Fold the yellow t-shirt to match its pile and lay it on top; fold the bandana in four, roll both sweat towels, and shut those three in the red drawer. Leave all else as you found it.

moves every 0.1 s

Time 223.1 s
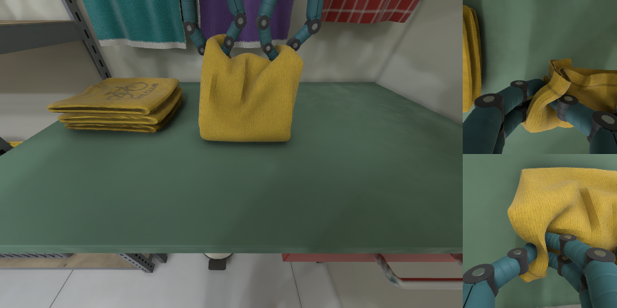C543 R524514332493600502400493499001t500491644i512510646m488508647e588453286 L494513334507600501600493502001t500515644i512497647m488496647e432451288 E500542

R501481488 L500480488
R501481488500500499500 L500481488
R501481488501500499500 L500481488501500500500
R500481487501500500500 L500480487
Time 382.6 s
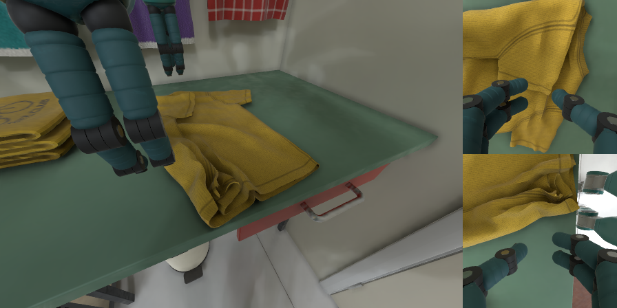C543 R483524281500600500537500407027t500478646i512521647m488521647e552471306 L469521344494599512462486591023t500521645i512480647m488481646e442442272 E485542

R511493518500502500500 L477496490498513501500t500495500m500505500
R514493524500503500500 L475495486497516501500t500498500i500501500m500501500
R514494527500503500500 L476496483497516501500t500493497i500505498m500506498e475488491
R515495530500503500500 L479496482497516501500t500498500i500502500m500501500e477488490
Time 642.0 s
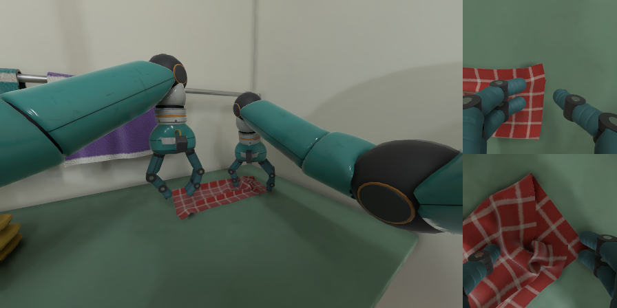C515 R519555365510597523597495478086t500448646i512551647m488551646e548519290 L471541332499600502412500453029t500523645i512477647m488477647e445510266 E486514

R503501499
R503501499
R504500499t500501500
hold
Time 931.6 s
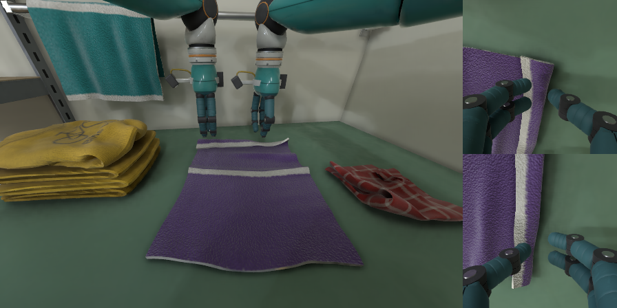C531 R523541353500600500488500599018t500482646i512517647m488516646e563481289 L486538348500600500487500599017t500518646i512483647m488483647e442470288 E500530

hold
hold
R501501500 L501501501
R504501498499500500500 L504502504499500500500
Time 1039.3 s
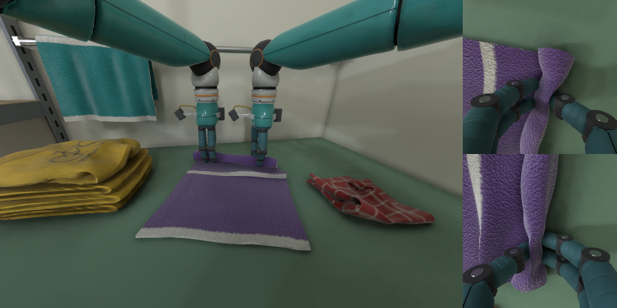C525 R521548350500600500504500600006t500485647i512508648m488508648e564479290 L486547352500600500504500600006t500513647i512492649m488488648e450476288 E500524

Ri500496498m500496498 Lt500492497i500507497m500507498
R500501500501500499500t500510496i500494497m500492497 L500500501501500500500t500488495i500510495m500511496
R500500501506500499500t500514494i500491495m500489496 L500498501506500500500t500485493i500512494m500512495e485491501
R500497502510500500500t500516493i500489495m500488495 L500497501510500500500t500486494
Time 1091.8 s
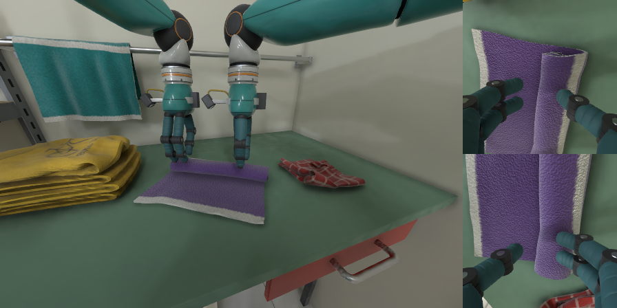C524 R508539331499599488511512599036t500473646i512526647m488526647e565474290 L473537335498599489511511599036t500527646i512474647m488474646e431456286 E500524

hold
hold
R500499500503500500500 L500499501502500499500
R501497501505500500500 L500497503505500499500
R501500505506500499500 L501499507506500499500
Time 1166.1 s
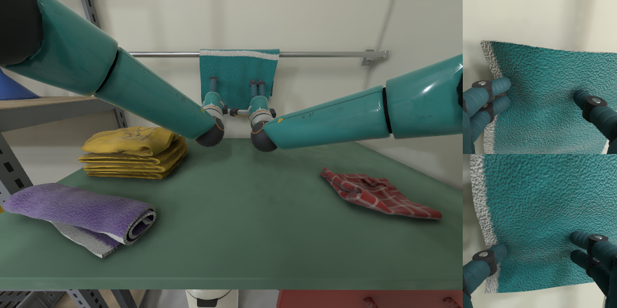C525 R522513395498471596501404471068t500455646i512539647m488540647e565499285 L487508395498471596500404471067t500545646i512462646m488461647e453486286 E500524

R500497504t500506500i500495500m500495500 L501497504t500493500i500505500m500505500
R500498504t500508500i500496500m500495500 L500498503t500492500i500504500m500504500
R500497504t500501500m500498500 L499497504t500499500i500503500
R500497504t500505499i500493499m500493499 L500497504t500495499i500506499m500508499
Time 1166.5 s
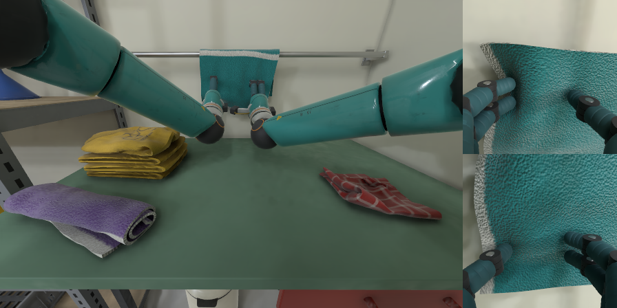C525 R522511397498471596501404471057t500460646i512534647m488534647e563499285 L487507396498471596500404471056t500539646i512466646m488466647e454487286 E500524

R500497503t500509498i500490498m500490498 L500498503t500490498i500510498m500511498
Rt500511498i500490498m500490498 L500498502t500489498i500510499m500510498
R500498501t500509499i500492499m500492499 L500498501t500491499i500508500m500508499
R500498501499500500500t500504500i500495500 L500498501t500496500
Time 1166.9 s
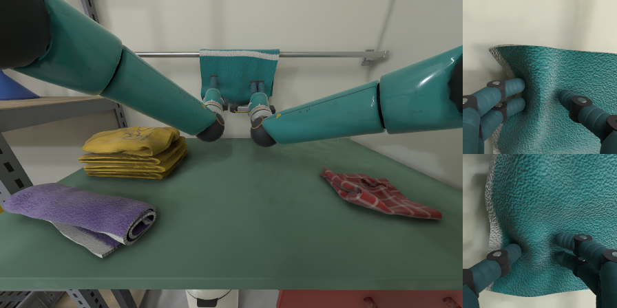C525 R522510397498471596501404471035t500472644i512523645m488523645e563498285 L487506397498471596500404471034t500528644i512477645m488477645e454487286 E500524

R500498501i500497501m500497501 L500498501499500500500m500503501
R500498501 L500498501t500500501
R500498501t500499501 L500498501t500501501
R500498501499500500500 L499498501i500501501
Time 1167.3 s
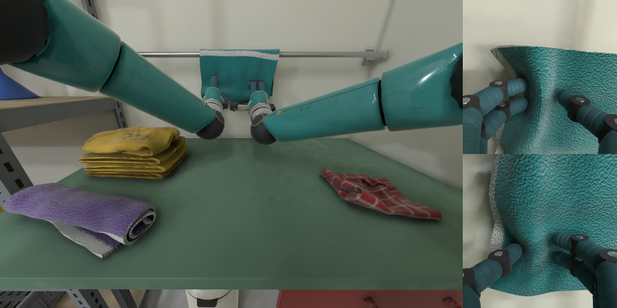C525 R522510398498472596501404472033t500471645i512521646m488522646e563498285 L487506398498472596500404472032t500528645i512478646m488479646e454486286 E500524

hold
Lt500501500
hold
Rt500499500
hold
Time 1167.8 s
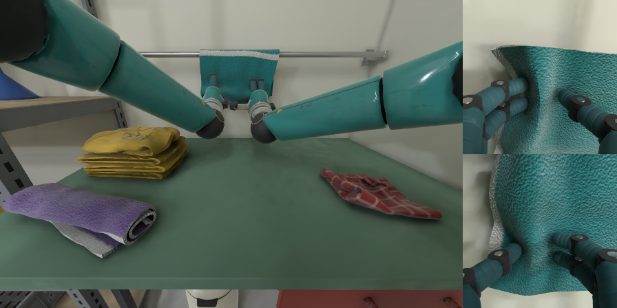C525 R522509398498473596501404473033t500471645i512521646m488521646e563497286 L487505398498472596500404472033t500529645i512479646m488479646e454486286 E500524

hold
hold
hold
Ri500501501m500501501
R500501500t500502500i500499500m500499500 L500500500499500500500t500499500i500501500m500501500
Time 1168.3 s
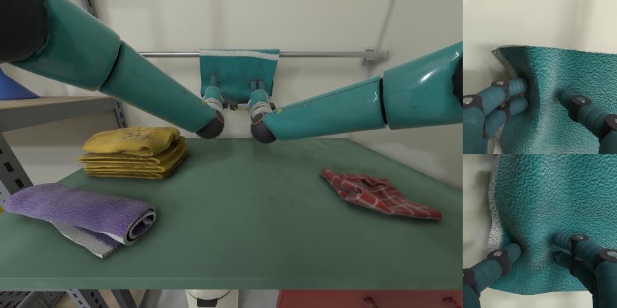C525 R522510398498473596501404473035t500470645i512521646m488522646e563497286 L487505398498472596500404472033t500529645i512479646m488479646e454486286 E500524

R500504500499500500500t500505499i500496499m500496499 L501499500t500495499i500504499m500504499
R500506499t500509498i500493498m500493498 L500498500498500500500t500491498i500506498m500507498
R500506499499500500500t500510498i500492498m500492498 L501501499t500490498i500507498m500508498
R499504499t500508499m500494499 L500502499t500492499i500506499m500507499
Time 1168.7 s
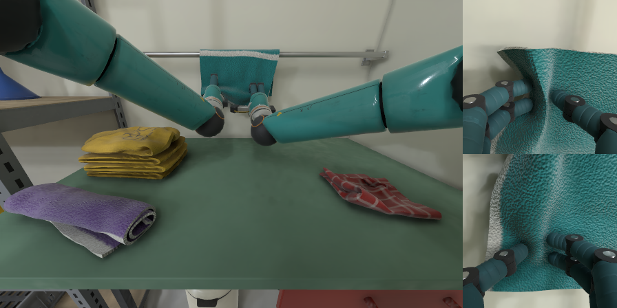C525 R522512398498474597501403474018t500480643i512514644m488515645e563498285 L487505397498474597500403474017t500520643i512485645m488486644e453484286 E500524

R499503499t500506499i500495499m500495499 L500504499t500494499i500505499m500505499
R500502499t500505499i500495499m500495499 L500503499t500495499i500505499m500505500
R500502499t500504499i500495499m500495499 L500504499t500496499i500505499m500504500
R500503500t500503500i500496500m500496500 L500504499t500496500i500504500m500504500
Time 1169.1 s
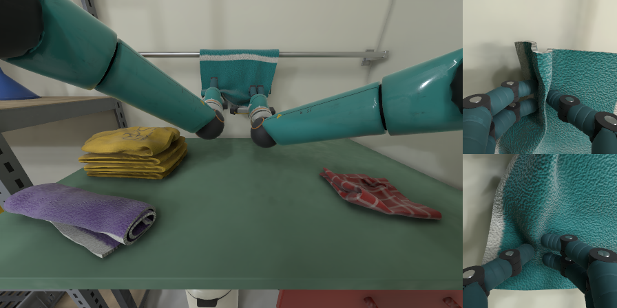C525 R522513397498474597501403474007t500485642i512509643m488509644e563499285 L487507397498474597500403474006t500514642i512490644m488491644e453485286 E500524

Rt500503500i500497500m500497500 L500503500t500496500i500504500m500504500
R500501500t500503500i500497500m500497500 Lt500496499m500504499
Rt500503500i500496500m500497500 Lt500496499i500505499m500505499
Rt500503499m500497500 Lt500495499
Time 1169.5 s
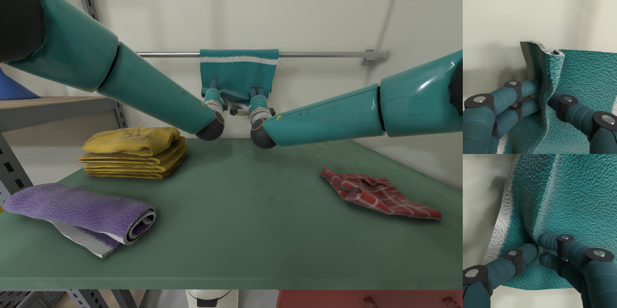C525 R522513397498474597501403474001t500488643i512506644m488506644e563499285 L487507397498474597500403474004t500514643i512493644m488493645e453486286 E500524

R500501500t500504499i500496500m500497500 Lm500505499
Ri500496499m500496499 Lt500494498i500504499
Rt500505499 Li500505499m500506498
Ri500495498m500496499 Lt500494498
L500500500t500493498m500506498
Rt500505498m500496499 Li500505498
Rt500506498i500494498 Li500506498m500507498
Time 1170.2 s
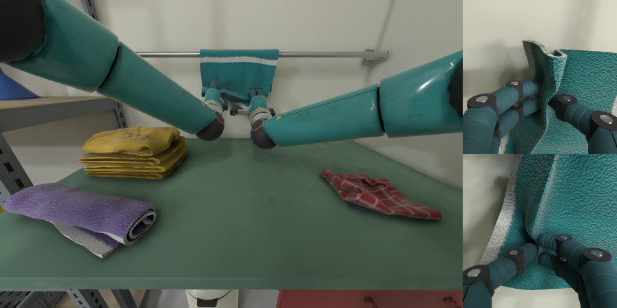C525 R522514397498474597501403474000t500488643i512505645m488505645e563499285 L487507397498474597500403474003t500513644i512493645m488493646e453486286 E500524

R498500499m500496498 L498500498500499500500t500492497 B501501498
R495500498500499500500e500496501 L495500496 B503503494
R491500497500498500500m500495499e501496501 L492500495500498500500i500506498e494492502 B505505491
R489500496500497500500e501498500 L489501493500497500500m500508497e493491502 B507507488
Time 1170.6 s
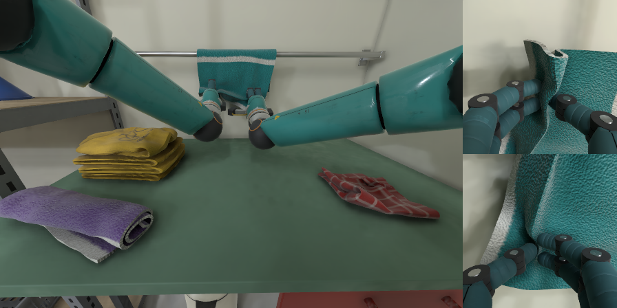C524 R519513396496474597501403474000t500488644i512505645m488504645e563498285 L484508395496474597501403474003t500513644i512494646m488494646e451484286 E500524

R488500494500497500500m500495498 L488500491500497500500 B508509485
R487500493500496500500t500507498i500493498 L487499489500497500500 B509509482
R485501492500496500500 L485500488500496500500 B510510481
R485500492500496500500t500507497m500495498 L485500488500496500500 B510510481
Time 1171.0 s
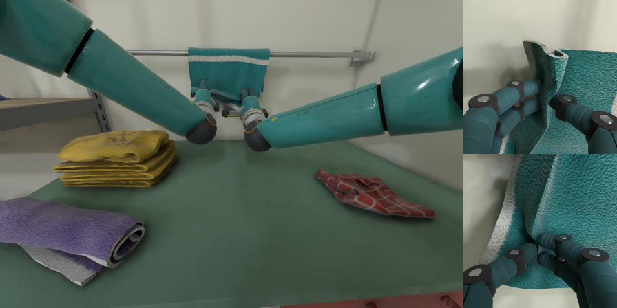C524 R513514393491474596503403474000t500488644i512505646m488504645e563498285 L478508390491474596502403475002t500514645i512494646m488494646e445480286 E500524

R485500492500496500500t500508497i500492497 L486500488500496500500 B510510481
R486500491500496499500 L486499488501496500500 B510510482
R488500492500497499500m500494498 L488499488501497500500 B509509483
R490500493500497500500 L490500490500497500500 B508508486
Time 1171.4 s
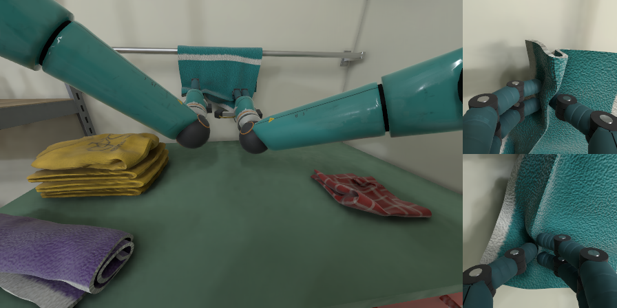C525 R507514389486475596503403475000t500488645i512505646m488503645e564498285 L472508384486474596504403474002t500514645i512494646m488494646e440477286 E500524

R492500494 L492500492500497500500 B506506489
R495500496500499500500t500509496 L495500494 B504505492
R497500497500499500500 L497499496 B502503495
R499499499
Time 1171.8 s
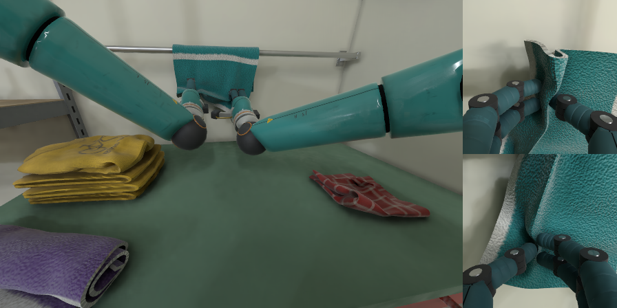C525 R505514388484475595504403475000t500488645i512505646m488503646e564499285 L470507382484474595504403474002t500514645i512494646m488494646e438476287 E500524

hold
hold
L500500500
hold
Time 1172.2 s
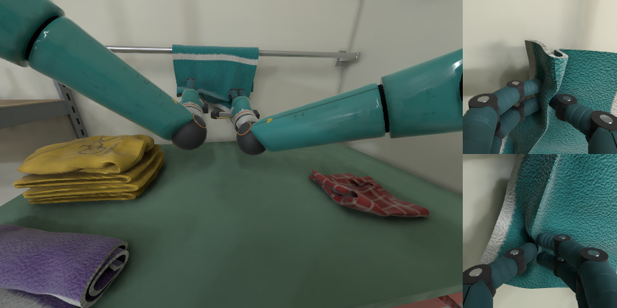C525 R505514388484475595504403475000t500488645i512505646m488503646e564499285 L470507382484474595504403474002t500514645i512494646m488494646e437476287 E500524

hold
hold
hold
hold
R503495491495501499500 L502494498495500499500
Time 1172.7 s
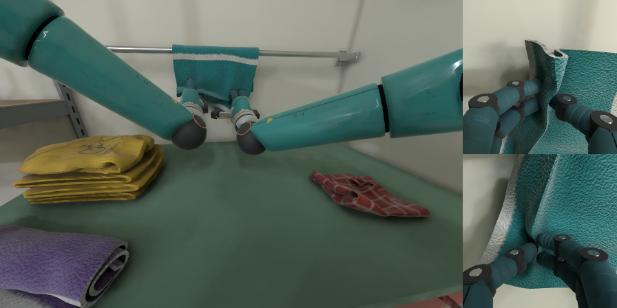C525 R505514388484475595504403475000t500488645i512505646m488503646e564499285 L470507382484474595504403474002t500514645i512494646m488494646e437476287 E500524

R506490482491501499500 L504487496491501499500
R507484479490501499500 L505482493490501499500
R505485480491501498500 L504485492490501499500
R504483482492500498500e521479501 L504484492491501498500
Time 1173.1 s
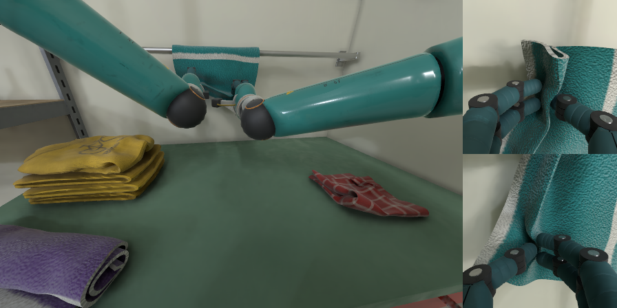C524 R507508380485488598502401488000t500488645i512505646m488503645e577492286 L472502379485488598502401488002t500513645i512494646m488494646e432465287 E500524

R504483484491500499500 L503483492492501498500t500491497
R504481485490501499500 L503482492491501499500
R504481485489501498500 L503482492489501499500i500507497
R503478486490501498500 L503481492489501499500
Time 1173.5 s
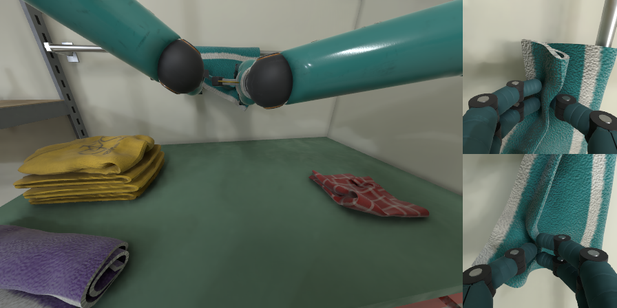C525 R509501373485503599500400503000t500488645i512504646m488503645e584483286 L473495376486503599500400503002t500513645i512494646m488493647e428455284 E500524

R503478488490501499500i500492497 L502480492490501499500
R503478488491501499500e507474500 L502481491491501499500
R502478488491501499500e505473500 L503482491491501499500m500509496
R502478488491501499500e504475499 L502483490491500499500
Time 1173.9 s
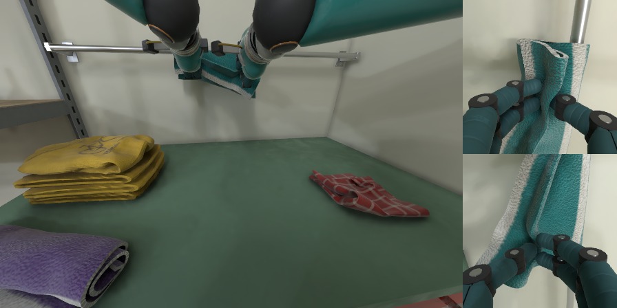C525 R510491367487517598498401517000t500488645i512504646m488503645e588472286 L475487372487517598498401517002t500513645i512494646m488493647e424445281 E500524

R503478488491501498500e504476498 L502483489491500499500
R503479486491501498500e504476497 L503483489491501499500
R503480485490501499500 L503485488490501499500
R503482484489501499500 L503487486489501499500
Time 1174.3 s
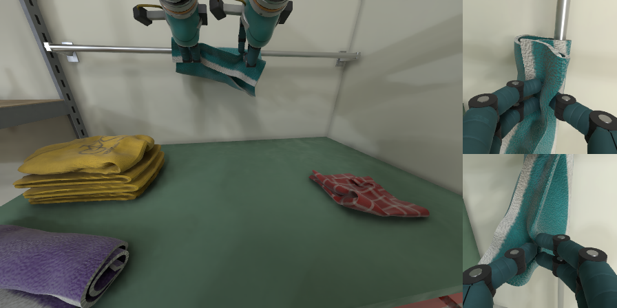C525 R511482361489531594497405530000t500488645i512504646m488502645e590461285 L476480367489531594497405531002t500513645i512494646m488493647e422437277 E500524

R504483483488501498500 L502489484488501499500e496480489
R504485482487502498500 L503490482488501499500
R504485481487502499500 L503490481488501499500
R504486480488501499500 L503491480488501499500
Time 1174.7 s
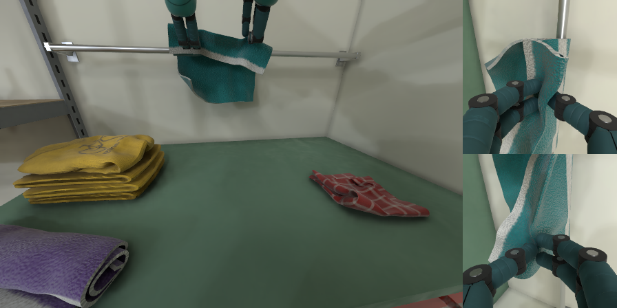C525 R513475353491548587496412548000t500489644i512504646m488502645e590453283 L477476359491547588495412547002t500512644i512493646m488493647e420429273 E500524

R504486480488501499500m500495498 L504492478488501499500
R503487480488501499500 L504493477488501499500
R503488480489501499500t500505498i500494497m500496498e498483495 L504493477488502499500i500508497
R504491480489502499500 L503494477488502499500
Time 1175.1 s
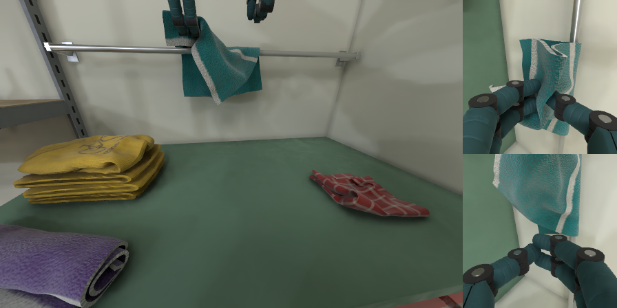C525 R515470344493562578495422562000t500493643i512500645m488500644e590446281 L479474348493563578495422562002t500512644i512493646m488493647e418424269 E500524

R504492480488502499500i500495498 L503495477489501499500t500492497
R503495480488501499500m500496499 L503498477488501499500
R503496480488501498500 L503498477488501500500
R504497480489501499500t500505498 L503498477489501500500
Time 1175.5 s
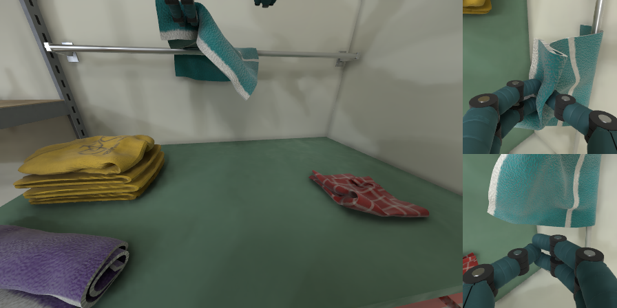C525 R516468334495575566495434575000t500493643i512500645m488500645e589442280 L481473338496575566495434575002t500512644i512493647m488493647e417422266 E500524

R503499479490501499500t500500501i500500499m500501500 L503499477490501500500e500493495
R504500479491501499500t500498501i500501500m500502500 L504500477491501499500
R504500480491501500500t500499501m500501501 L504501477491500500500t500492497
R503499482492501500500 L503501479492500500500
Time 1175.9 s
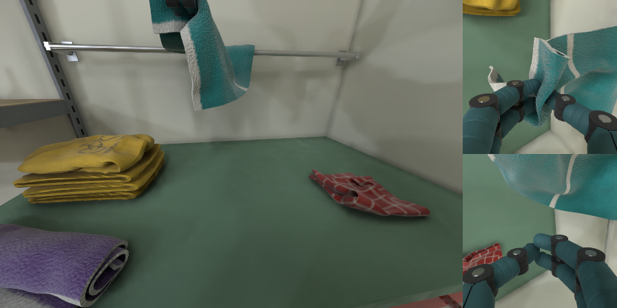C525 R518467325497584554496446584000t500491644i512501645m488502645e590440279 L483472327497584555495445583002t500512644i512493647m488493647e417419264 E500524

R502500490 L502501488495501500500
R500501497 L500501497
hold
hold
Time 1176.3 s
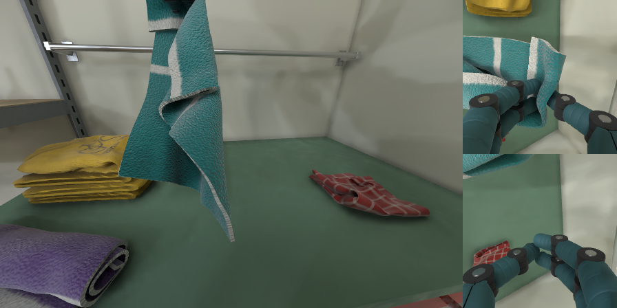C525 R518468322497586551496449586000t500491644i512502645m488501646e590440279 L483473324497586551496449586002t500512644i512493647m488493647e417419264 E500524

hold
hold
hold
hold
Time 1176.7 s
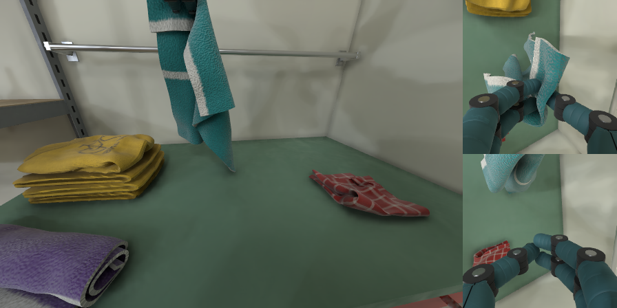C525 R518468322497586551496449586000t500491644i512502645m488501646e590440279 L483473324497586551496449586002t500512644i512493647m488493647e417419264 E500524

hold
hold
hold
hold
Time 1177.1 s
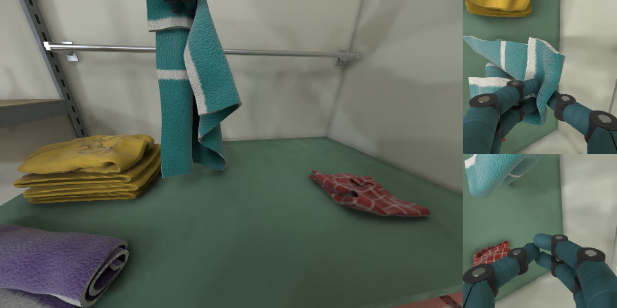C525 R518468322497586551496449586000t500491644i512502645m488501646e590440279 L483473324497586551496449586002t500512644i512493647m488493647e417419264 E500524

hold
hold
hold
hold
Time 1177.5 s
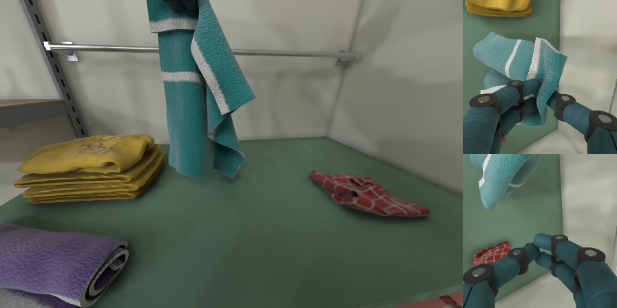C525 R518468322497586551496449586000t500491644i512502645m488501646e590440279 L483473324497586551496449586002t500512644i512493647m488493647e417419264 E500524

hold
hold
hold
hold
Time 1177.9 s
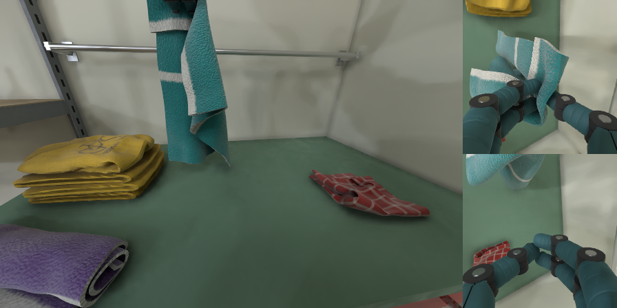C525 R518468322497586551496449586000t500491644i512502645m488501646e590440279 L483473324497586551496449586002t500512644i512493647m488493647e417419264 E500524

hold
hold
hold
hold
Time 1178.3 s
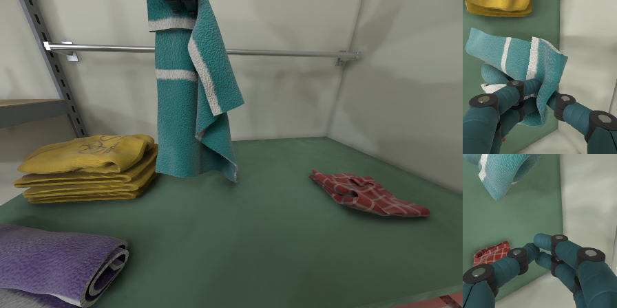C525 R518468322497586551496449586000t500491644i512502645m488501646e590440279 L483473324497586551496449586002t500512644i512493647m488493647e417419264 E500524

hold
hold
hold
hold
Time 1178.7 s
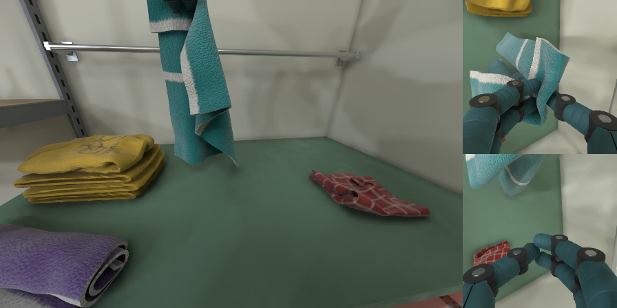C525 R518468322497586551496449586000t500491644i512502645m488501646e590440279 L483473324497586551496449586002t500512644i512493647m488493647e417419264 E500524

hold
hold
hold
hold
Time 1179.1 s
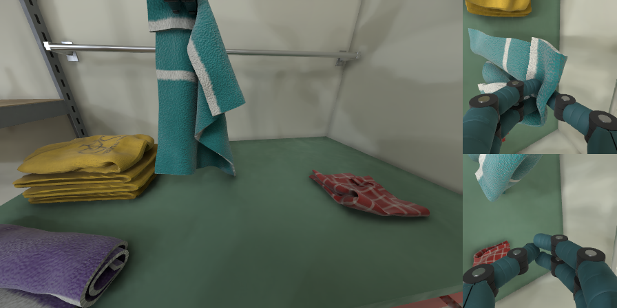C525 R518468322497586551496449586000t500491644i512502645m488501646e590440279 L483473324497586551496449586002t500512644i512493647m488493647e417419264 E500524

hold
hold
hold
hold
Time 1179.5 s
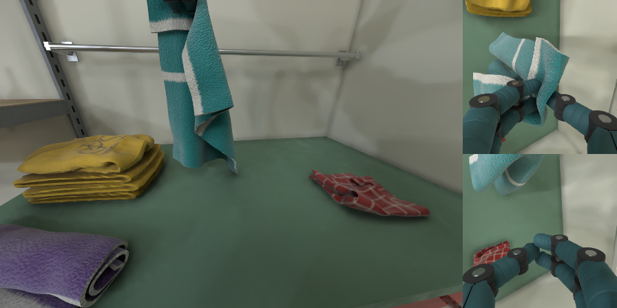C525 R518468322497586551496449586000t500491644i512502645m488501646e590440279 L483473324497586551496449586002t500512644i512493647m488493647e417419264 E500524

hold
hold
hold
hold
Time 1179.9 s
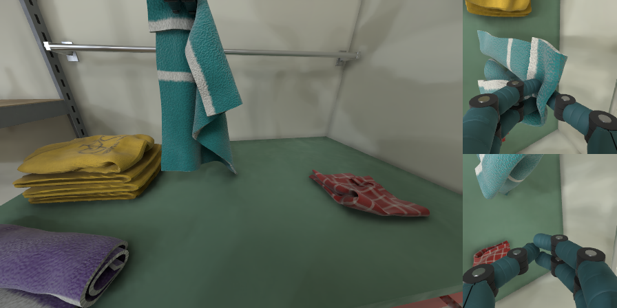C525 R518468322497586551496449586000t500491644i512502645m488501646e590440279 L483473324497586551496449586002t500512644i512493647m488493647e417419264 E500524

hold
hold
hold
hold
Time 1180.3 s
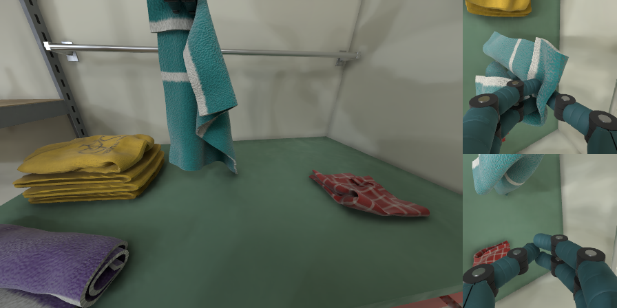C525 R518468322497586551496449586000t500491644i512502645m488501646e590440279 L483473324497586551496449586002t500512644i512493647m488493647e417419264 E500524

hold
hold
hold
hold
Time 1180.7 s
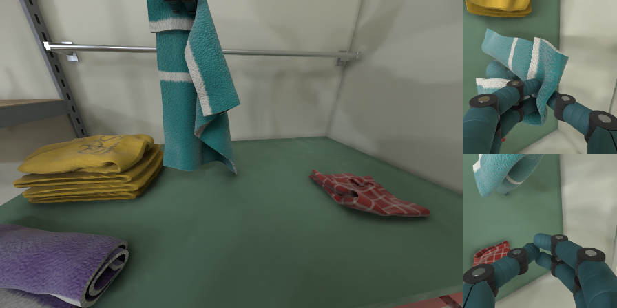C525 R518468322497586551496449586000t500491644i512502645m488501646e590440279 L483473324497586551496449586002t500512644i512493647m488493647e417419264 E500524

hold
hold
hold
hold
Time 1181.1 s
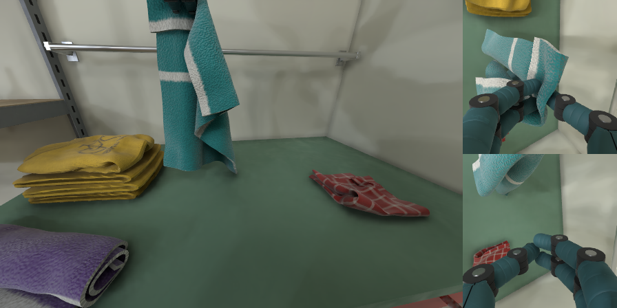C525 R518468322497586551496449586000t500491644i512502645m488501646e590440279 L483473324497586551496449586002t500512644i512493647m488493647e417419264 E500524

hold
hold
hold
hold
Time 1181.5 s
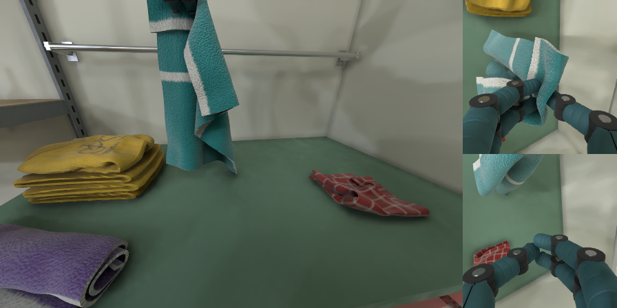C525 R518468322497586551496449586000t500491644i512502645m488501646e590440279 L483473324497586551496449586002t500512644i512493647m488493647e417419264 E500524

hold
hold
hold
hold
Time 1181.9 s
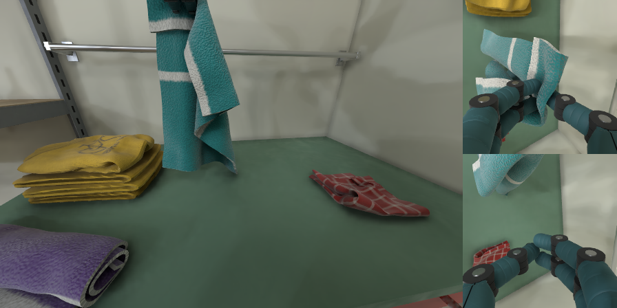C525 R518468322497586551496449586000t500491644i512502645m488501646e590440279 L483473324497586551496449586002t500512644i512493647m488493647e417419264 E500524

hold
hold
hold
hold
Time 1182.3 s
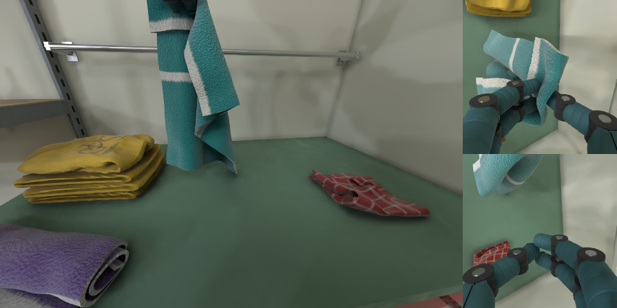C525 R518468322497586551496449586000t500491644i512502645m488501646e590440279 L483473324497586551496449586002t500512644i512493647m488493647e417419264 E500524

hold
hold
hold
hold
